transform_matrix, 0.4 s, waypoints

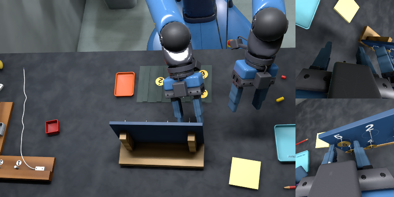R 763 -43 965, 78 11 -62, -6 -97 -24, 42. L 727 100 974, 49 -23 -84, 21 -91 37, 60. Camera 1127 -4 1883, -43 -15 -89, -1 99 -16
right matrix: 0.629 -0.060 0.775 0.763 -0.223 -0.969 0.106 -0.043 0.745 -0.240 -0.623 0.965; gripper: 0.042
left matrix: 0.846 0.206 0.492 0.727 0.354 -0.907 -0.230 0.100 0.399 0.369 -0.840 0.974; gripper: 0.060

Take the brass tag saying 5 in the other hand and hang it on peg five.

right matrix: 0.642 -0.064 0.764 0.727 -0.225 -0.968 0.108 -0.041 0.733 -0.241 -0.637 0.971; gripper: 0.080
